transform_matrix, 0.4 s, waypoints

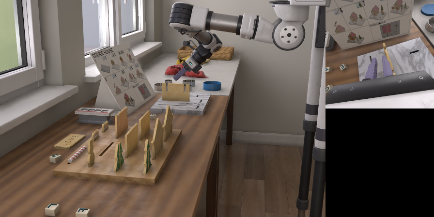R 684 -345 138, 71 -7 -70, -9 -100 0, 16. Base. Camera 327 1552 511, 21 -94 -26, -98 -22 0
matrix: 0.700 -0.089 0.709 0.684 -0.059 -0.996 -0.067 -0.345 0.712 0.005 -0.702 0.138; gripper: 0.016
base: 0.000 0.000 0.000

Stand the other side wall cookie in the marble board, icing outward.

matrix: 0.783 -0.430 0.449 0.710 -0.372 -0.903 -0.216 -0.224 0.498 0.002 -0.867 0.140
